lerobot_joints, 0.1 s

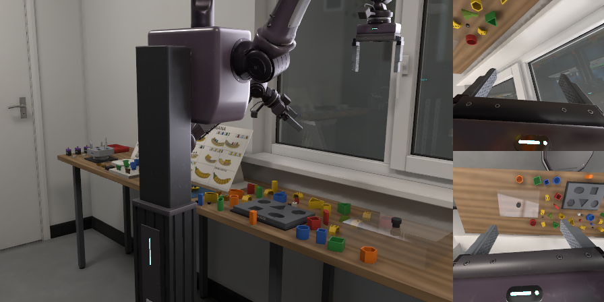R joints 20 145 -8 112 -84 54 101, 307 -441 549, 0 0 -100, 0 100 0, 110. L joints 14 -1 -26 117 -43 -75 19, 513 -61 344, 64 -43 -64, 72 63 30, 110. Torso joints 827. Base. Camera -961 -956 556, 75 63 -19, 65 -76 1
{"right_j1.pos": 19.6, "right_j2.pos": 145.3, "right_j3.pos": -8.4, "right_j4.pos": 112.4, "right_j5.pos": -83.9, "right_j6.pos": 54.4, "right_j7.pos": 101.0, "right_grip.pos": 100, "left_j1.pos": 14.3, "left_j2.pos": -0.5, "left_j3.pos": -26.2, "left_j4.pos": 116.8, "left_j5.pos": -43.3, "left_j6.pos": -74.9, "left_j7.pos": 18.9, "left_grip.pos": 100, "t1.pos": 826.6, "forward.pos": 0.0, "left.pos": 0.0, "turn_left.pos": 0.0}

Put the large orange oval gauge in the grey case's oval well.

{"right_j1.pos": 19.5, "right_j2.pos": 145.3, "right_j3.pos": -8.4, "right_j4.pos": 112.3, "right_j5.pos": -83.9, "right_j6.pos": 54.3, "right_j7.pos": 101.0, "right_grip.pos": 100, "left_j1.pos": 5.8, "left_j2.pos": -1.9, "left_j3.pos": -18.9, "left_j4.pos": 119.7, "left_j5.pos": -36.0, "left_j6.pos": -82.8, "left_j7.pos": 27.0, "left_grip.pos": 100, "t1.pos": 826.6, "forward.pos": 0.0, "left.pos": 0.0, "turn_left.pos": 0.0}
